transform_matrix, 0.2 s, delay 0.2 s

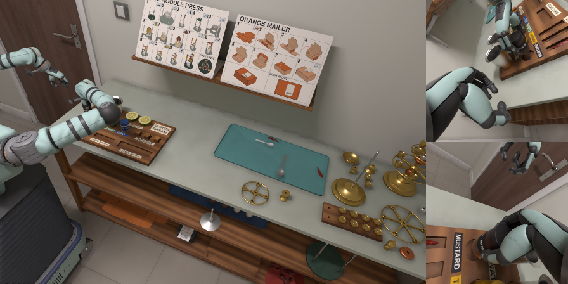R 566 -85 88, 0 0 -100, 64 77 0, 32, tips 14 16 104, 18 61 105, 4 60 105. L 601 94 137, 0 0 -100, -47 88 0, 11, tips 15 -23 90, 15 -56 91, 5 -37 62. Base. Camera -326 -1050 1056, 69 19 -70, 35 -93 9
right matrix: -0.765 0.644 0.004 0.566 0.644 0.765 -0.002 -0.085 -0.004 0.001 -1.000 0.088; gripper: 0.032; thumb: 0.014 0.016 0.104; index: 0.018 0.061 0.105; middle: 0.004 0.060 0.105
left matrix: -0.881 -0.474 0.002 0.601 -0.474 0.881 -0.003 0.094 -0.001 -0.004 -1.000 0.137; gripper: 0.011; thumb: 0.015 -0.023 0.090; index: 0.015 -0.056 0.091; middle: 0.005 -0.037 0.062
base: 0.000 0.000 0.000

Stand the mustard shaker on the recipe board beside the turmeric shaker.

right matrix: -0.765 0.644 0.004 0.567 0.644 0.765 -0.002 -0.084 -0.004 0.001 -1.000 0.061; gripper: 0.017; thumb: 0.015 0.033 0.101; index: 0.017 0.050 0.103; middle: 0.004 0.055 0.104
left matrix: -0.881 -0.474 0.002 0.601 -0.474 0.881 -0.003 0.093 -0.001 -0.003 -1.000 0.137
